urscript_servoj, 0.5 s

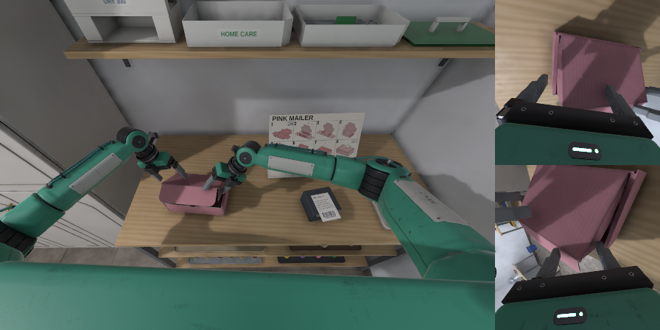R joints 60 15 -87 89 87 -53 47, 491 140 158, -19 61 -77, 22 -74 -64, 68. L joints 31 52 -39 100 73 -86 28, 539 320 157, -2 -29 -96, -6 -95 29, 108. Torso joints 814. Base. Head 2 52. Camera 128 5 778, 61 2 -79, 4 -100 0
servoj([1.0552, 0.2692, -1.5141, 1.5541, 1.5255, -0.9245, 0.8264]) # right
rq_move(98) # right
servoj([0.5435, 0.9047, -0.6805, 1.7454, 1.2795, -1.5033, 0.4836]) # left
rq_move(4) # left
set_torso([0.814])
set_base([0.000, 0.000, 0.0000])
set_head([0.0378, 0.9090])

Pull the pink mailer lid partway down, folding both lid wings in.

servoj([1.1420, 0.2440, -1.5962, 1.6495, 1.2655, -0.9930, 1.3255]) # right
rq_move(60) # right
servoj([0.6204, 0.7746, -0.7693, 1.5798, 1.1281, -1.5073, 0.4606]) # left
rq_move(1) # left
set_base([0.000, 0.000, 0.0011])
set_head([0.0394, 0.9080])
